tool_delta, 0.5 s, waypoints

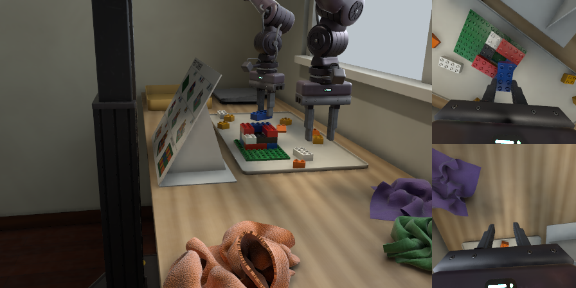R 236 258 922, 0 100 0, -99 0 -14, 40. L 155 286 1293, 0 100 0, -59 0 80, 30. Base. Camera 394, 0 29 96, 100 -1 0

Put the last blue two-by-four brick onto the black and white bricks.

R500500500500500500500 L559453508500500554470 B500500500
